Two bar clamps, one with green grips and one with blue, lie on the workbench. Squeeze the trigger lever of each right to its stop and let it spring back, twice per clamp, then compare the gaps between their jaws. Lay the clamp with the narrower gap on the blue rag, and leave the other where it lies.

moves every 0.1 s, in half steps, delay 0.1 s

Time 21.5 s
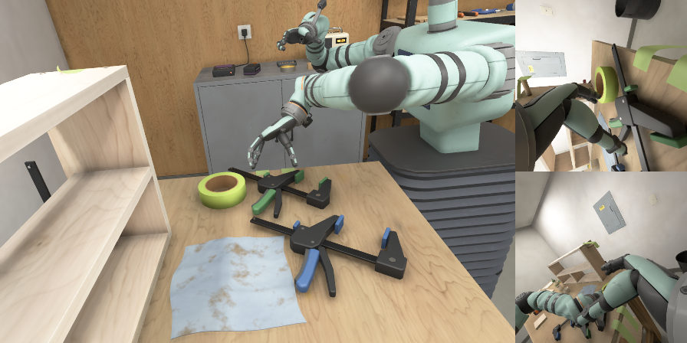C529 R524530484517519403402499482080t513490603i518589604m503590605e557562590 L500588420498577436600504502081t513511603i518410604m503411605e544534379

hold
hold
hold
hold
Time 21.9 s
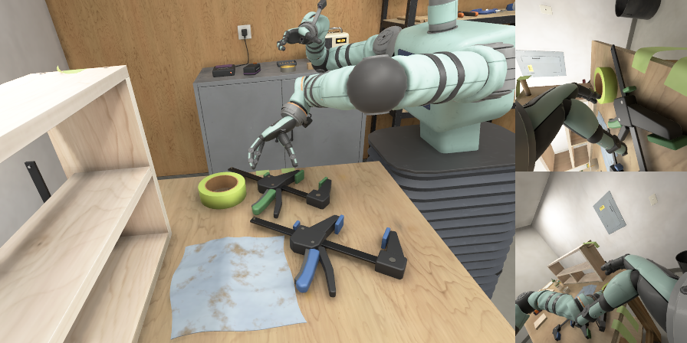C529 R524530484517519403402499482080t513490603i518589604m503590605e557562590 L500588421499577436600504503081t513511603i518410604m503411605e544534380

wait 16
L501516494
L500536490
L500542490500502500500
L502542492
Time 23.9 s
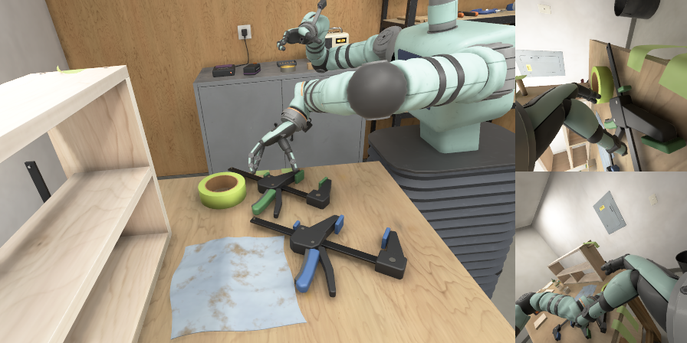C529 R524530484517519403402499482080t513490603i518589604m503590605e557562590 L500593420499577436600504503081t513511603i518410604m503411605e544537379

L503534497
L502524499
L502512500
hold
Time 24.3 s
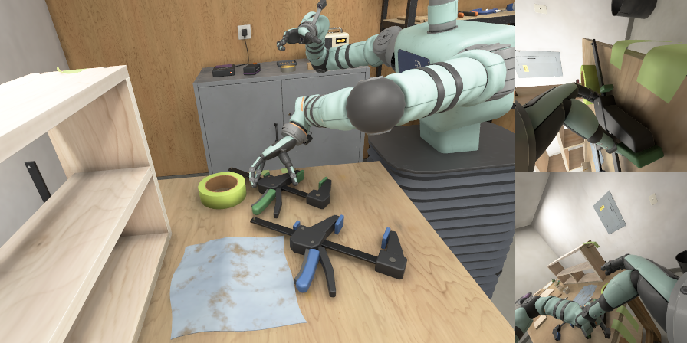C529 R524530484517519403402499482080t513490603i518589604m503590605e557562590 L500601419498577436600504502081t512511603i518410604m503411605e544542379

hold
Lt502492502i500503501m500503500
L502498499500500502500t502489502i500505501m500506500
hold
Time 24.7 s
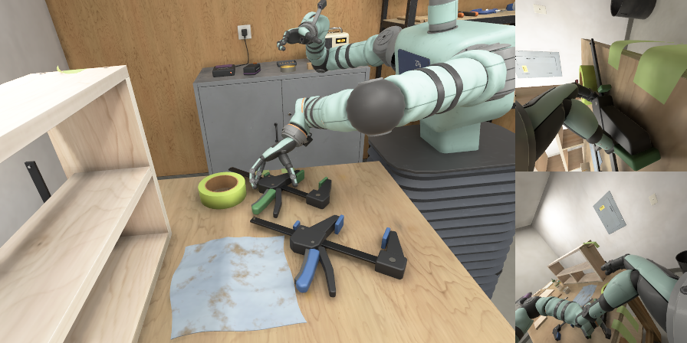C529 R524530484517519403402499482080t513490603i518589604m503590605e557562590 L500601419498577436600504501081t511508603i518412605m503412605e544543379

Lt502492501i500501500m500506500
Lt502493501m500500501
L502498500t502493501
Lt502493500
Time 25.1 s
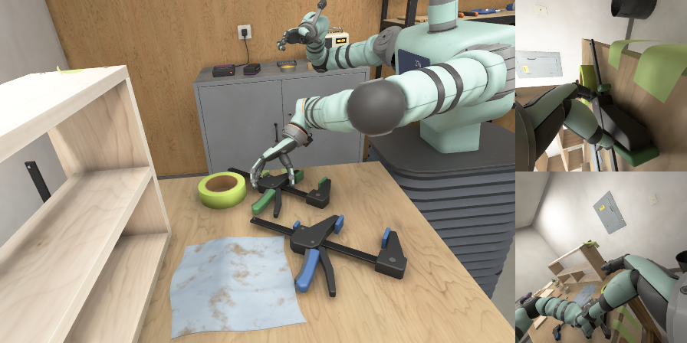C529 R524530484517519403402499482080t513490603i518589604m503590605e557562590 L500601419498577436600504501076t511502604i518412604m503414605e544543379

Lm500500499
Lt502493501m500499500
Li500508502m500502500
Lt502487500i500514503m500506501
Lt503478499i499519503m500509501
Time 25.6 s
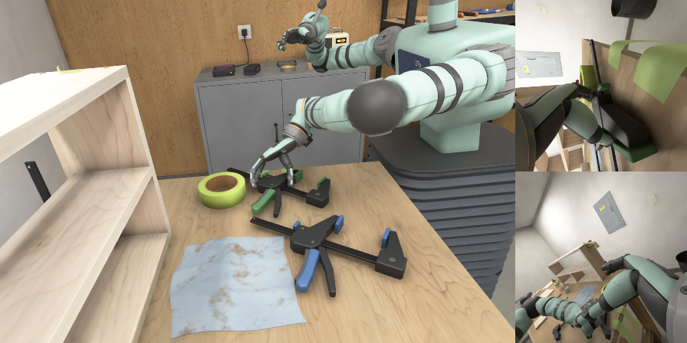C529 R524530484517519403402499482080t513490603i518589604m503590605e557562590 L500601419498577436600504501072t511497604i518412604m503413605e544543379

Lt503478498i499519503m500509501
L504486499t503478497i499522501m500512500
L502472499i499523500
L502458500
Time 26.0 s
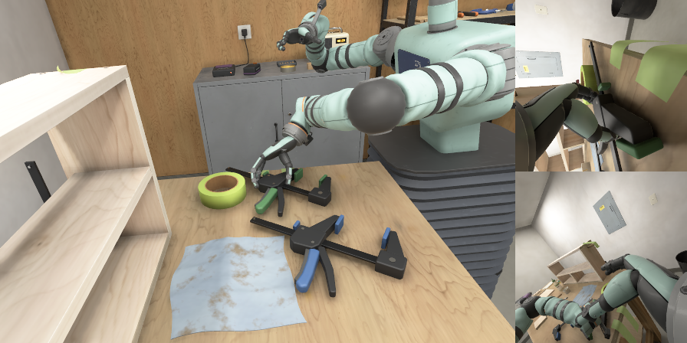C529 R524530484517519403402499482080t513490603i518589604m503590605e557562590 L500600419498577436600504501061t513491604i518416605m503418606e544542379

L504448501t498478496m501508499
L502442500t494477496i500520501m501507499
L501444502
L501452502
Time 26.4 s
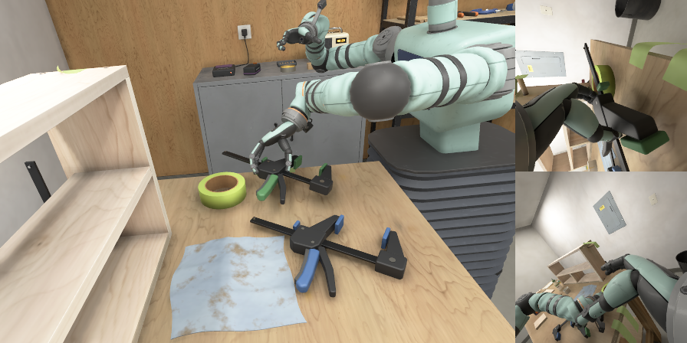C529 R524530484517519403402499482080t513490603i518589604m503590605e557562590 L500589419497577436600505501061t516492604i517417605m503420606e545536378

L502460500t494477496i500520501
L502476499
Lt493477496m501507500
hold
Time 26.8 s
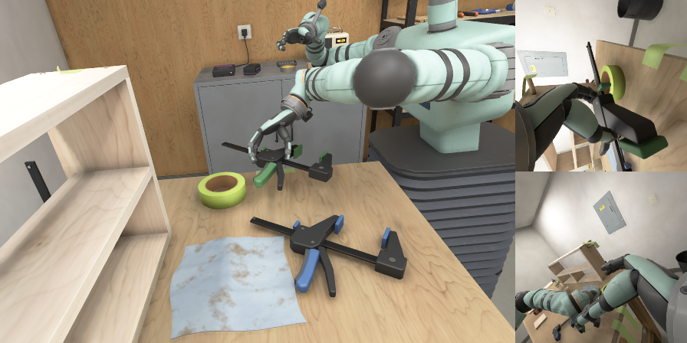C529 R524530484517519403402499482080t513490603i518589604m503590605e557562590 L500583419497577436600505501061t514492604i518417605m503420605e546531377

hold
L498492483499502498500
L491490463499506498500
L485490445500510500500
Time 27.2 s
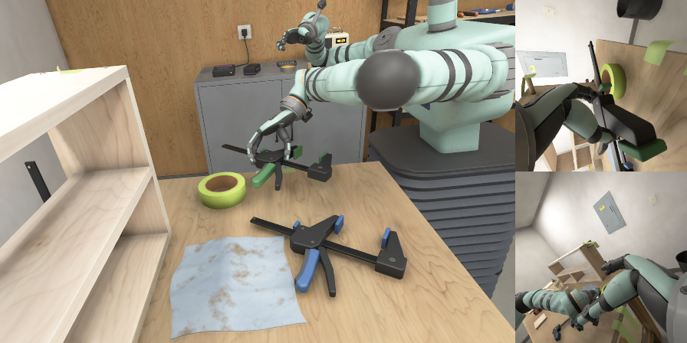C529 R524530484517519403402499482080t513490603i518589604m503590605e557562590 L499583416497577436600504500061t512492604i518417605m504419606e546532376

L482490432500514500500
L481488419499518498500
L477488410499520498500
L474488407500522500500
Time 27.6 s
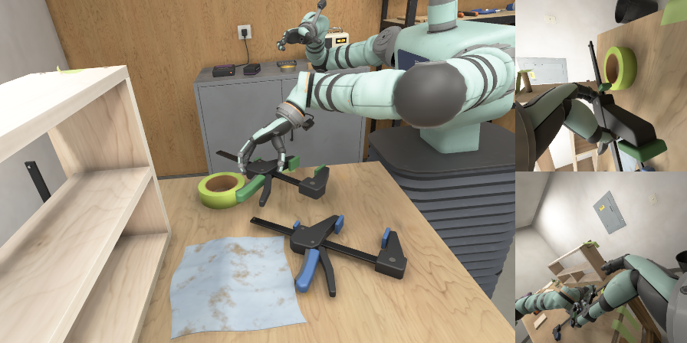C529 R524530484517519403402499482080t513490603i518589604m503590605e557562590 L494582400490577437599504489061t512492604i518417605m504419606e557534363

L474488405500522500500
L475490403498522500500
L474492405498524500500
L472494404498522500500e547488477
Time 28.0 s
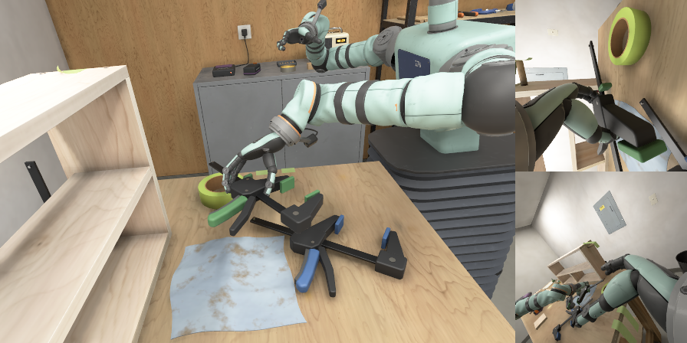C529 R524530484517519403402499482080t513490603i518589604m503590605e557562590 L487581378479577440596504472061t512492604i518417605m504419606e573533351

L472496404500520500500e537488484
L474500407500520500500e525494490
L475506409498518500500
L480522425498512500500t495477496m501508499
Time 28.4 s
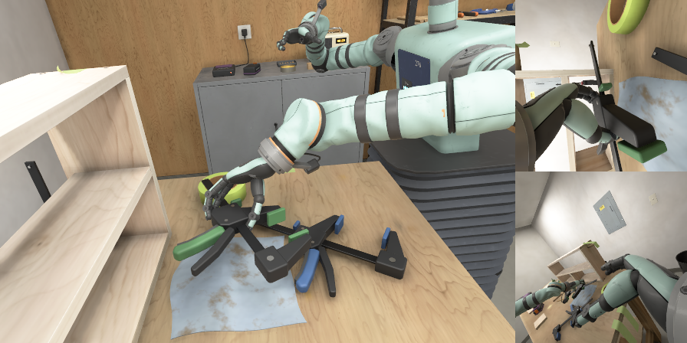C529 R524530484517519403402499482080t513490603i518589604m503590605e557562590 L480582357470577444590504456061t512492604i519417605m504419606e582531347

L483536444
L491548469500500500500
L498552491
L502546500
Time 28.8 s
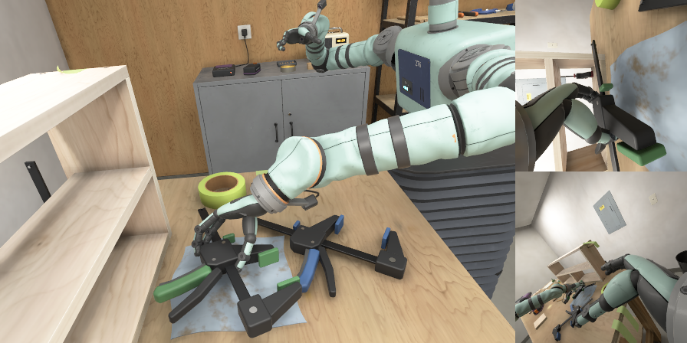C529 R524530484517520403402499482080t513490603i518589604m503590605e557562590 L477592346467577446588504453061t510492604i519417605m504419605e581535347

L503536505
L505526505t498478497i499519501m501508500
L503518503
hold
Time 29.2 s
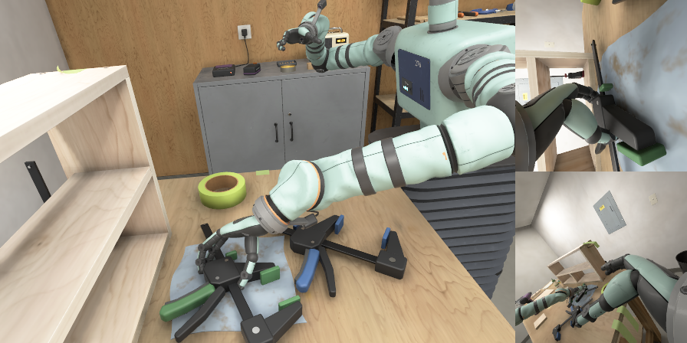C529 R524530484517520403402499482080t513490603i518589604m503590605e557562590 L477600345467577446588505453061t510492604i519417605m504419605e580539347

L503498505
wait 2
L502498500t500483498i499514501m500506500
Lt500494500i500505501m500502500
Lt500501500i500499500m500499500
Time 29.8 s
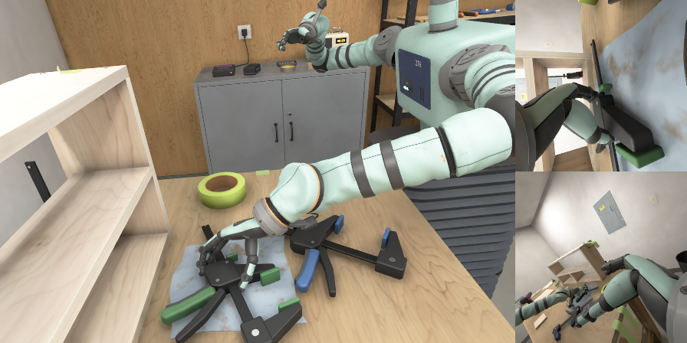C529 R524530484517519403402499482080t513490603i518589604m503590605e557562590 L477601346468577446588504453061t509492604i519417605m504419605e579540347

Lt500501500i500499500m500499500
Lt500502500i500498500m500498500
Lt500502500i500498500m500498500
Lt501507500i500496500m500495500
Lt504516499i499496499m500494500
